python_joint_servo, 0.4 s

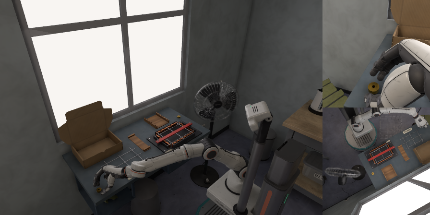R joints -65 44 57 -61 41 95, 516 793 35, 15 59 -79, 98 0 19, 43, tips 21 34 176, 33 99 178, 9 99 178, -14 57 94, -31 55 85. Torso joints 292. Base. Camera -381 1093 1101, 65 -56 -51, -66 -75 0
arm.servo_j([-1.138, 0.773, 0.993, -1.070, 0.717, 1.650])
arm.gripper.move(0.043)
arm.move_thumb(0.021, 0.034, 0.176)
arm.move_index(0.033, 0.099, 0.178)
arm.move_middle(0.009, 0.099, 0.178)
arm.move_ring(-0.014, 0.057, 0.094)
arm.move_little(-0.031, 0.055, 0.085)
torso.move(0.292)
base.move(0.000, 0.000, 0.000)

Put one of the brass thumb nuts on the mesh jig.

arm.servo_j([-1.140, 0.808, 0.960, -1.077, 0.715, 1.662])
arm.move_index(0.033, 0.097, 0.178)
arm.move_middle(0.009, 0.098, 0.178)
arm.move_little(-0.030, 0.055, 0.085)
